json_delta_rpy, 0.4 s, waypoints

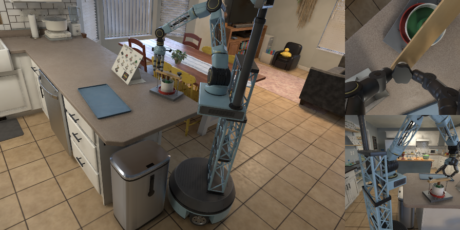R 541 -363 239, 1 0 -100, -15 99 -1, 32, tips 0 -29 176, 30 115 165, 0 26 178, -30 118 162. Base. Camera 248 1515 923, 6 -85 -52, -99 -13 10

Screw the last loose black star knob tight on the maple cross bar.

{"arm": {"position": {"x": -0.5, "y": 0.3, "z": 0.8}, "rotation": {"roll": 0.1, "pitch": 0.0, "yaw": -42.7}, "grip": 0.11, "thumb": {"thumb_x": 0.0, "thumb_y": 14.0, "thumb_z": -4.0}, "index": {"index_x": 0.0, "index_y": -6.4, "index_z": 4.1}, "middle": {"middle_x": 0.0, "middle_y": -19.2, "middle_z": -6.5}, "ring": {"ring_x": 0.0, "ring_y": -12.7, "ring_z": 8.4}}, "base": {"forward": 0.0, "left": -0.1, "turn_left": 0.0}}
